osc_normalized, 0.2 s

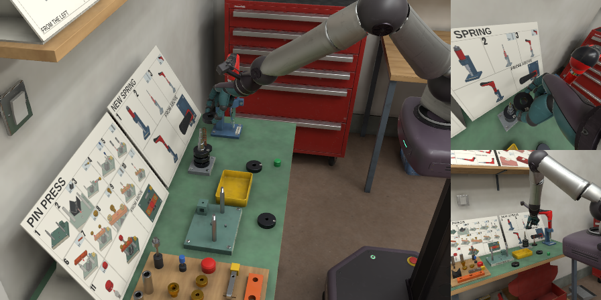R 685 -25 180, 40 24 -88, 51 -86 0, 28, tips 15 18 124, 15 77 125, 6 45 62, -10 43 56, -22 42 51. Camera 468 1112 895, 12 -80 -59, -99 -15 0

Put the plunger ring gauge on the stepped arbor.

[0.087, 0.070, -0.049, 0.003, -0.006, 0.000, 0.74, 0.000, 0.000, 0.000, 0.000, 0.000, 0.000, 0.000, 0.000, 0.000, 0.000, 0.000, 0.000, 0.000, 0.000, 0.000]
